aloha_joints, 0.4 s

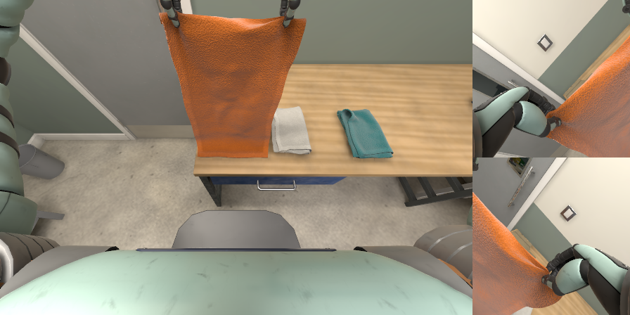R joints 115 61 -74 110 110 -101 107, 496 -100 1224, 10 0 -100, 100 0 10, 0, tips 14 36 102, 18 50 105, 4 48 104. L joints 92 53 -42 111 113 -132 115, 496 121 1223, 10 0 -100, -100 0 -10, 0, tips 14 -36 102, 18 -48 105, 6 -48 104. Torso joints 271. Base. Head 0 57. Camera 111 0 1378, 45 0 -89, 0 -100 0
[1.597, 0.930, -0.735, 1.932, 1.977, -2.304, 2.006, 0.00, 0.014, -0.036, 0.102, 0.018, -0.048, 0.105, 0.006, -0.048, 0.104, 2.014, 1.071, -1.300, 1.922, 1.915, -1.764, 1.873, 0.00, 0.014, 0.036, 0.102, 0.018, 0.050, 0.105, 0.004, 0.048, 0.104, 0.271, 0.000, 0.000, 0.000, 0.000, 1.000]

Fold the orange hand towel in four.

[1.571, 0.921, -0.725, 1.928, 1.938, -2.293, 1.984, 0.00, 0.018, -0.068, 0.082, 0.016, -0.023, 0.091, 0.004, -0.037, 0.099, 1.996, 1.063, -1.302, 1.913, 1.890, -1.751, 1.864, 0.00, 0.018, 0.067, 0.082, 0.016, 0.026, 0.092, 0.004, 0.039, 0.099, 0.271, 0.000, 0.000, 0.000, -0.002, 0.999]
